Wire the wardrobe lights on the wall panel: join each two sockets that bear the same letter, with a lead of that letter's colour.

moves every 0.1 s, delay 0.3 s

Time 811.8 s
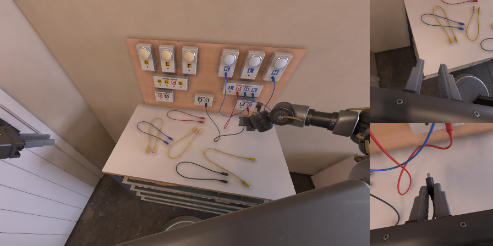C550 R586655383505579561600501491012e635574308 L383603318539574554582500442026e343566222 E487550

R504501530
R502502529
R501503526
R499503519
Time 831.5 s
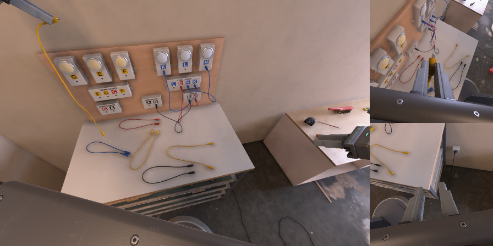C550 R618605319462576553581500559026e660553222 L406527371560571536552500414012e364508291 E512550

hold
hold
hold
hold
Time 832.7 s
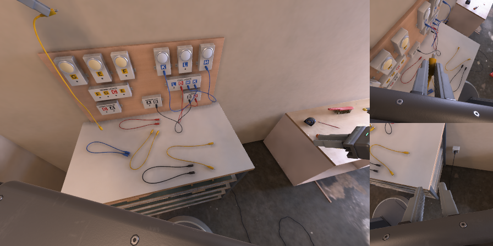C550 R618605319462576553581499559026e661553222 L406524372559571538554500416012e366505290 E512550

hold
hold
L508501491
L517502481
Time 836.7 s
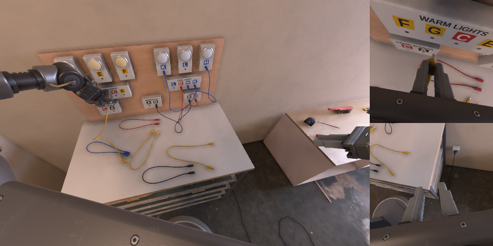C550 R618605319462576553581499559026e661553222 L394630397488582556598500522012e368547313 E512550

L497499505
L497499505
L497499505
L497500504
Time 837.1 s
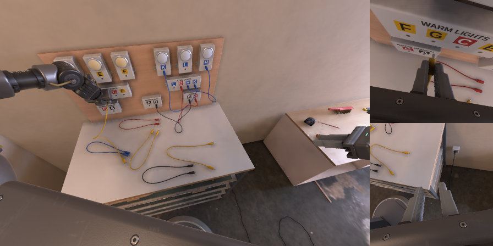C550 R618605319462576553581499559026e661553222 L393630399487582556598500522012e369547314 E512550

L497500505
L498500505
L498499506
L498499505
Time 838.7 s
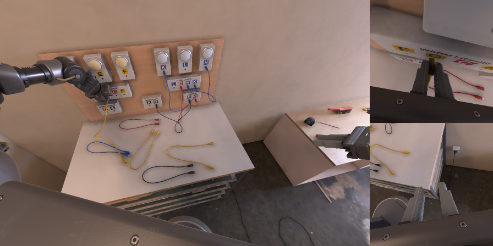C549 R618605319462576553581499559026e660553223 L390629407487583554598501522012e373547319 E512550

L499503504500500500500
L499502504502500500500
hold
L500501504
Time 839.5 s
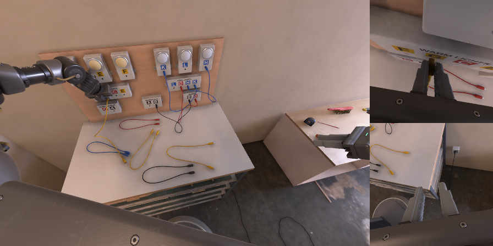C549 R618605319462576553581499559026e661553223 L390629406488583554598500522012e373547319 E512550

hold
hold
hold
R501500499 L502499496
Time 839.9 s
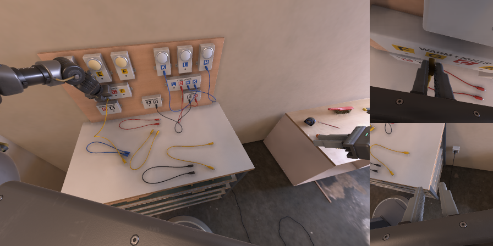C550 R618605318462576553581499559026e661553221 L391629405487582555597500522012e372547317 E512550

L501499499500500500500
hold
hold
hold
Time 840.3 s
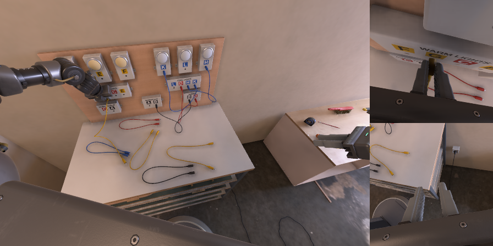C550 R618605319462576553581499559026e661553221 L390629405487582556597500522011e372547317 E512550

L500500500
hold
hold
hold
L500500499500500500514
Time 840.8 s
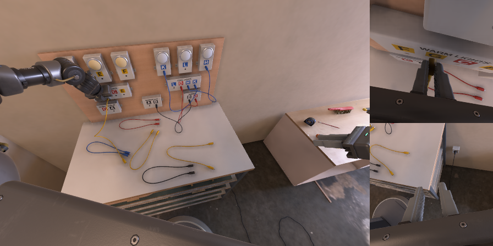C550 R618605319462576553581499559026e661553222 L390629406487582555598500522011e372547317 E512550

hold
hold
hold
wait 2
L500498499
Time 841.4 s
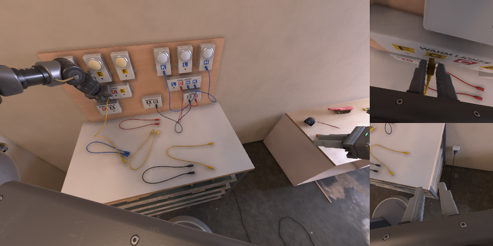C550 R618605319462576553581499559026e661553222 L390629406487582555597500522025e372547317 E512550

L502491493
L505482483500502500500
L510477466500511500500
L513477451500521500500
L516485443499531499500
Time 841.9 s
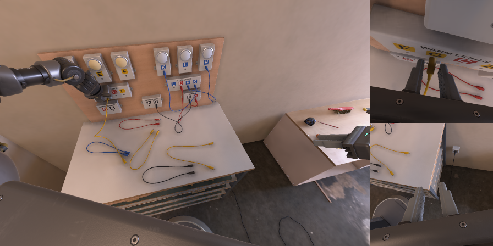C550 R618605319462576553581499559026e661553222 L391628404487582555598500522025e371547316 E512550

L518496443499538499500
L518513453498542500500
L517526463498544501500
L517535470497545501500
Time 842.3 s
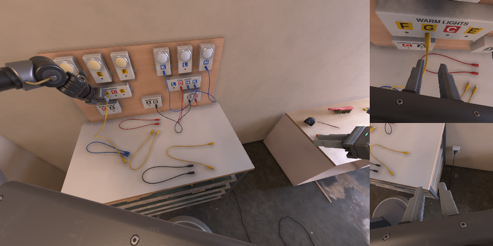C550 R618605319462576553581500559026e660553222 L395620388500582557600501498025e359546302 E512550

L515537471497545501500e500504501
L513536471498544501500e505500509
L512535469498544502500e508502518
L511535469499544502500e512507521
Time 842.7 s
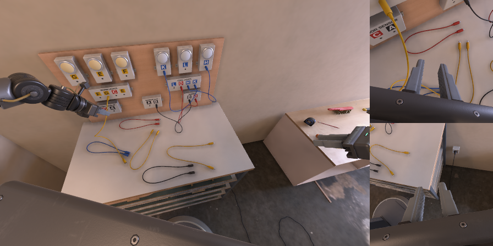C550 R618605319462576553581499559026e661553222 L403630371533585542578500438025e353551290 E512550

L512535469499544502500e515509526
L510535470500543502500e517510528
L510535470500543501500e521511531
L509535469500544501500e524514533
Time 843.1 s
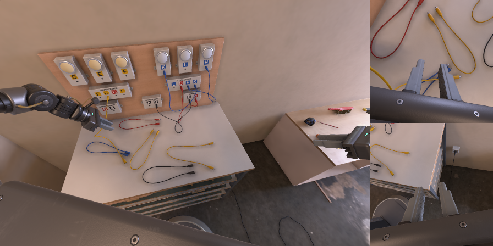C550 R618605319462576553581499559026e661553222 L407642360547586519537500407025e356552296 E512550

L508535469500544501500e527516531
L507534470500543501500e529518532
L506532472500540501500e528519527
L505525478500532501500
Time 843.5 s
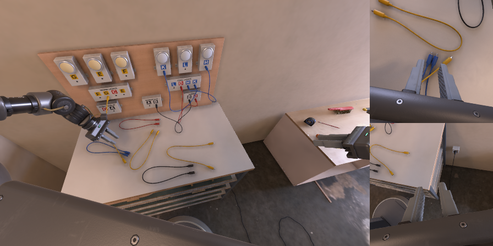C550 R618605319462576553581499559026e661553222 L412658347547587486472500404025e366558310 E512550

L503517485501521500500
L501508493501511500500
hold
hold
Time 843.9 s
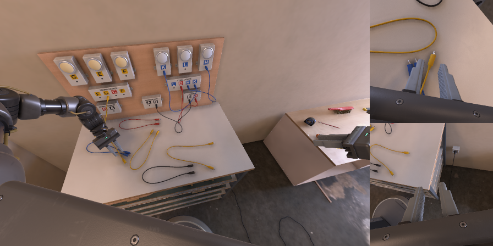C550 R618605319462576553581499559026e661553222 L414669337535587467432499427025e373563318 E512550

hold
hold
R500500500
hold
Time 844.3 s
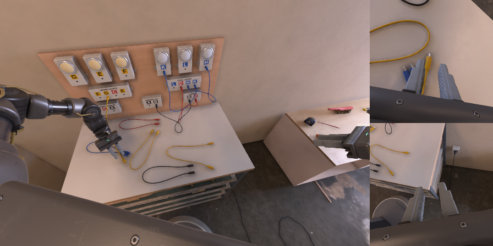C550 R618605319462576553581499559026e661553222 L414671336532588464425500434025e376564319 E512550

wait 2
L502509499500499500491
L504518498
L504526497499499500500
L503529497
L502525498
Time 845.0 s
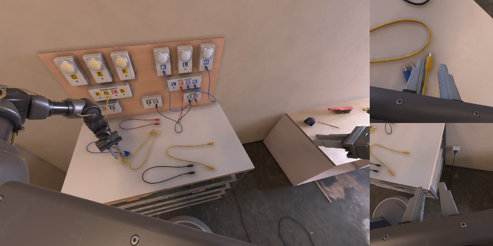C550 R618605319462576553581499559026e661553222 L415673336532588464426500433018e376564320 E512550

L501516499
L500507500
L500502500501500500484
L500500500
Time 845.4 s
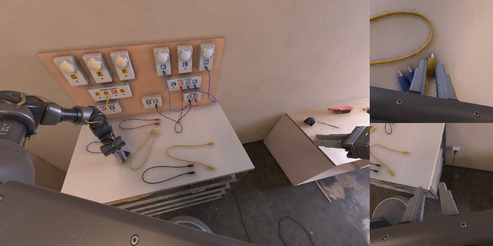C550 R618605319462576553581499559026e661553222 L416683335533587464426499433016e380572321 E512550

hold
hold
hold
hold
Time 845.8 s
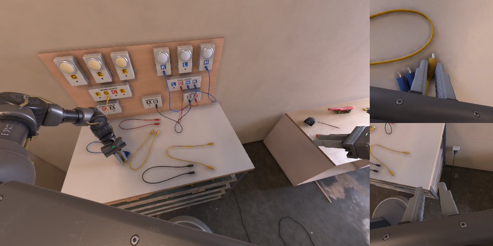C550 R618605319462576553581499559026e661553222 L416684335532588464426500433012e380573321 E512550

hold
L500489500
L499476501500498500500
L494459507500489500500
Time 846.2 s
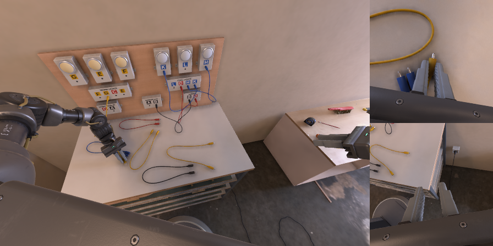C550 R618605319462576553581499559026e661553222 L416684335533588464426500433011e380573321 E512550

L489448512499478500500
L483444518499466499500e460470464
L479448522500460499500e460476458
L476451526500456499500e463481455
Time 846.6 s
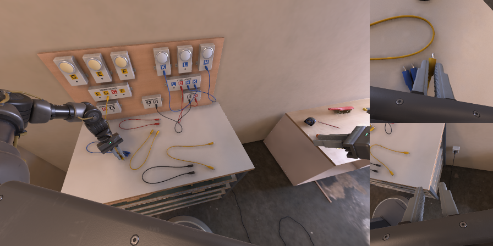C550 R618605319462576553581500559026e660553222 L414673336535588468433500426011e375568318 E512550

L476451527500455500500e468484454
L475449528500455500500e473485455
L475450527500455500500
L473450527500455499500
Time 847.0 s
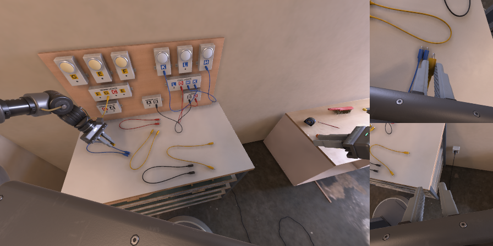C550 R618604319462576553581499559026e661553222 L406652346548587491481500402011e360558303 E512550

L473451527500455499500
L471451527500455500500
L471451526499455500500
L471451525499456500500
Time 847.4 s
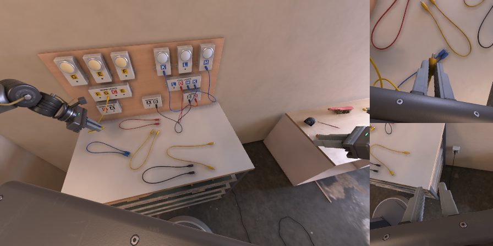C550 R618605319462576553581499559026e661553222 L396633356544587520541500409011e351553286 E512550

L471451526500455500500
L470454529500455501500
L470460533500456500500
L473476544500460500500e519483541
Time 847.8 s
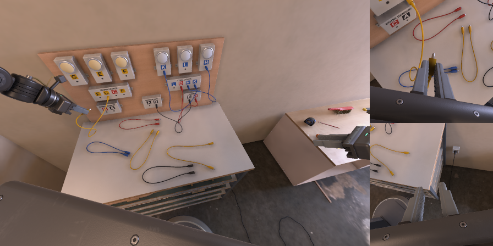C550 R618605319462576553581499559026e661553222 L384613366525587541586500449011e348551279 E512550

L477491553500465501500e525485551
L484501547500475501500e524488544
L491506533500485501500
L495504516500493501500
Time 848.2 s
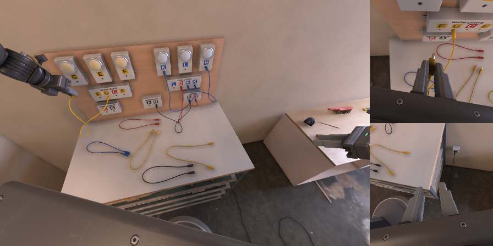C550 R618605319462576553581499559026e661553222 L372600384497587549600499508011e355545294 E512550

L498501505
hold
hold
hold
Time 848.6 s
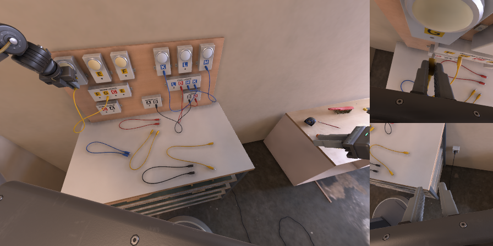C550 R618605319462576553581499559026e661553222 L369601392489587547597500522011e360543301 E512550

hold
hold
hold
L500500499
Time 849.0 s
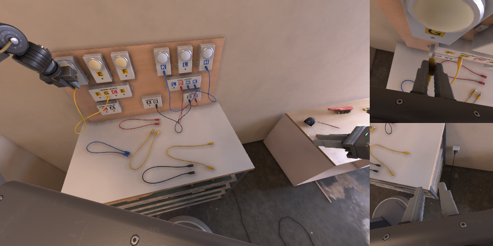C550 R618605319462576553581499559026e661553222 L369601392489587547598500522011e360543302 E512550

L500501500
hold
hold
hold
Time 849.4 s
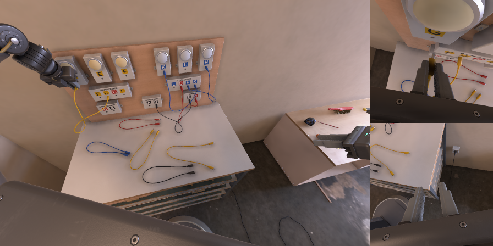C550 R618605319462576553581499559026e661553222 L369601392489587547598500522011e360543302 E512550

L499499500
L498498502
L497498504
L496499505499500499500
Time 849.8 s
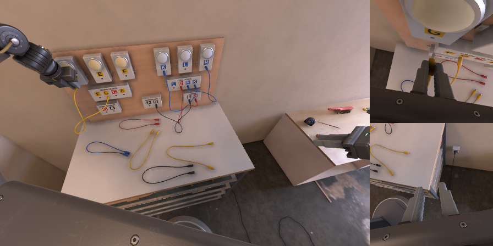C550 R618605319462576553581499559026e661553222 L369601392489587547598500522011e360543302 E512550

L496499504
L496499504
L497499505
L497499505
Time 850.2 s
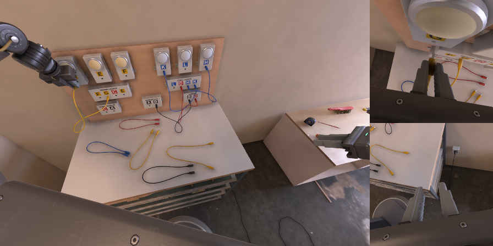C550 R618605319462576553581499559026e661553222 L368601394490588546598499522011e361543303 E512550

L498499505
L498500506
L498500506
L499500506
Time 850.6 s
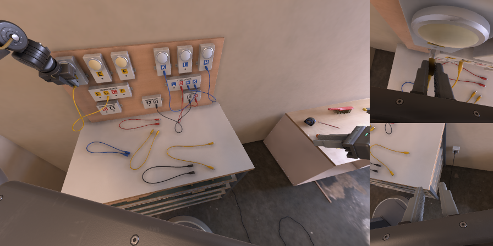C550 R618605319462576553581499559026e661553222 L366600395490588546598499522011e361542304 E512550

L499499506
L499499506
L498499506
L498500507
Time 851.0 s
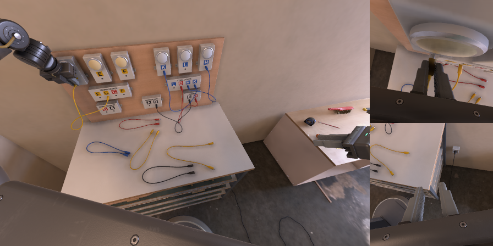C550 R618605319462576553581499559026e661553222 L366601398490588546598499522011e363542306 E512550

L498500509
L498500510
L497500511
L497500511
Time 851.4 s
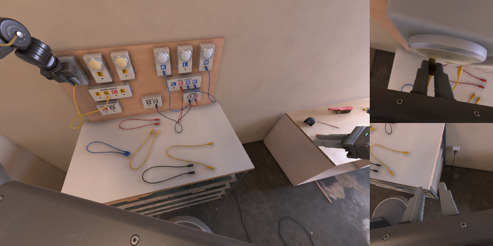C550 R618605319462576553581499559026e660553223 L365600400490588546598500522011e364542309 E512550

L497500512
L497500515
L496500516
L498504504500500500500
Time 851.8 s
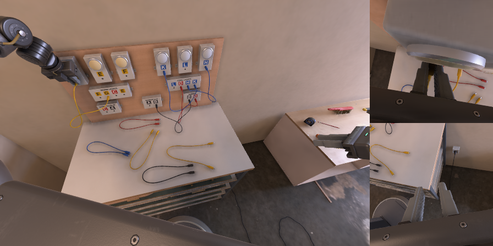C549 R618605319462576553581499559026e660553223 L365600401491589545598500522011e365542311 E512550

hold
hold
hold
hold
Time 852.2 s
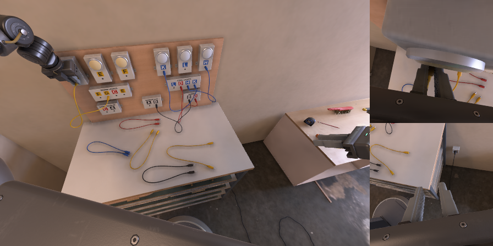C549 R618605319462576553581499559026e660553223 L365600401490589544598500522012e367541312 E512550

hold
L500503503
L500503500
L501503497
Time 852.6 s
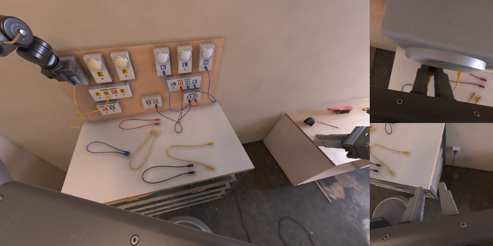C549 R618605319462576553581499559026e660553223 L365601401490589544598500522012e366541312 E512550

L501503496
hold
R500500500 L500502496
hold
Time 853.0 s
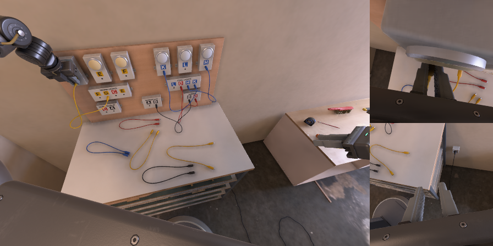C550 R618605319462576553581499559026e661553222 L365601400490589545598500522012e366542309 E512550

hold
L500499499500500500500
hold
hold
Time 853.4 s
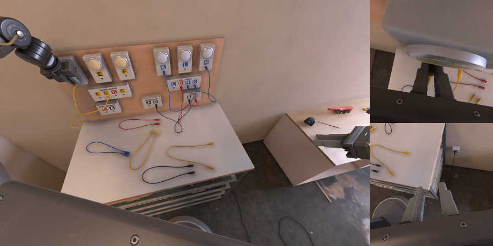C550 R618605319462576553581499559026e661553222 L365601400490589545598500522012e365542309 E512550

L500499499
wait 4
L500499499500500500514
hold
hold
hold
L500499499
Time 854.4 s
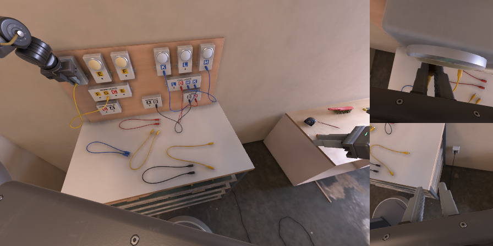C550 R618605319462576553581499559026e661553222 L365601400490589545598500522017e365542309 E512550

L501492493499500500500
L504484482498503500500
L509478464499512500500
L515479449500523499500
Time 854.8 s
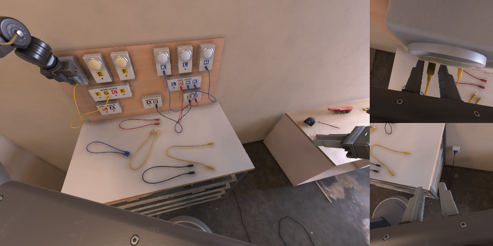C550 R618605319462576553581499559026e661553222 L365600400490589545598500522026e365542309 E512550

L522487441501532497500
L531499445501538493500
L543516459501540488500
L553529473500540484500
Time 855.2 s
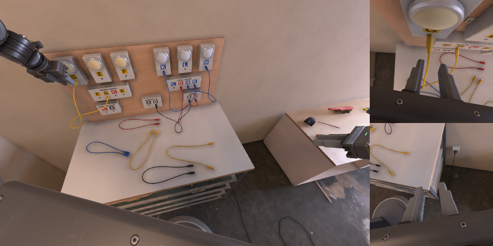C550 R618605319462576553581500559026e660553222 L369592385500589546600499502026e358541299 E512550

L557539476498539483500
L554543473497537485500
L545546467499531489500
L537549463501526494500
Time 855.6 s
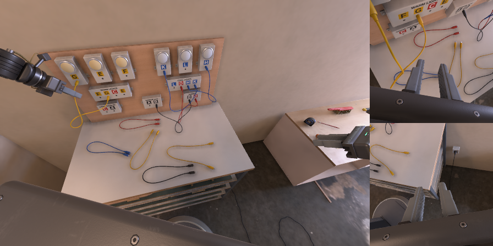C550 R618605319462576553581499559026e661553223 L387599370536586538586485452026e351547285 E512550

L530551460503521498500
L526552460505517500500
L522553461507514502500
R500500500 L519554461508513503500
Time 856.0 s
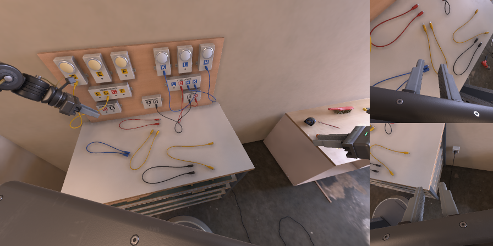C550 R618605319462576553581499559026e661553222 L403617357557580518558476422026e350551285 E512550

L517555463509514503500
L515558467510517502500
L511560477510524500500e509513523
L506560490509531498500
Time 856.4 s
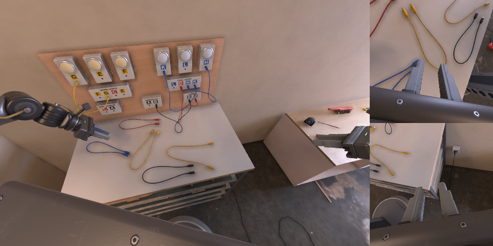C550 R618605319462576553581499559026e661553222 L412638342557581514542485411026e349554281 E512550

L497552512507537497500
L492541525503537496500
L491526527502530496500
L494515519501520498500
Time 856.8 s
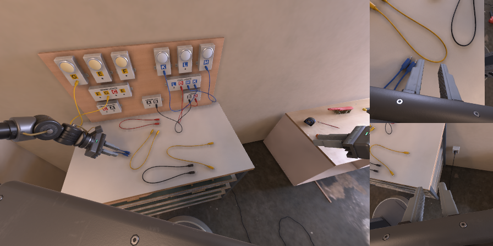C550 R618604319462576553581499559026e661553223 L416661335561579503509497400026e353559289 E512550

L496506509501510500500
hold
hold
L500500499500500500500
